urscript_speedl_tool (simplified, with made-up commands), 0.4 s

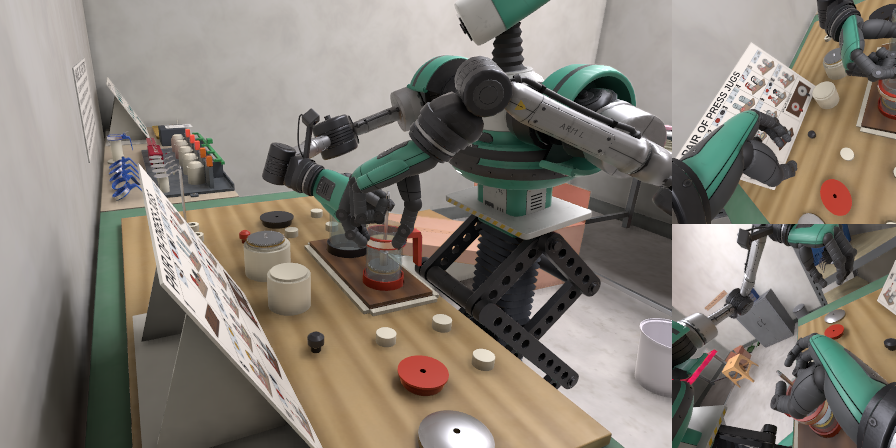R 102 274 820, 93 33 19, 20 1 -98, 14, tips 17 26 107, 17 66 108, 6 43 72, -10 40 63, -22 39 56. L 60 242 582, 0 100 0, 96 0 -29, 30, tips 15 -24 124, 24 -69 125, 6 -69 125, -10 -40 66, -21 -39 60. Base. Camera 466, 0 36 93, 100 -1 0

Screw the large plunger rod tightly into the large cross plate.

right: speedl(in_tool([0.015, -0.001, -0.015, 0.00, 0.00, 0.00]), a=5)
right: rq_move(220)
right: set_thumb([0.000, 0.000, 0.000])
right: set_index([0.000, 0.000, 0.000])
right: set_middle([0.000, 0.000, 0.000])
right: set_ring([0.000, -0.001, 0.007])
right: set_little([0.000, 0.000, 0.009])
left: speedl(in_tool([0.000, 0.000, 0.000, 0.00, 0.00, 0.00]), a=5)
left: rq_move(175)
left: set_thumb([0.000, 0.000, 0.000])
left: set_index([0.000, 0.000, 0.000])
left: set_middle([0.000, 0.000, 0.000])
left: set_ring([0.000, 0.000, 0.000])
left: set_little([0.000, 0.000, 0.000])
set_base([0.000, 0.000, 0.000])
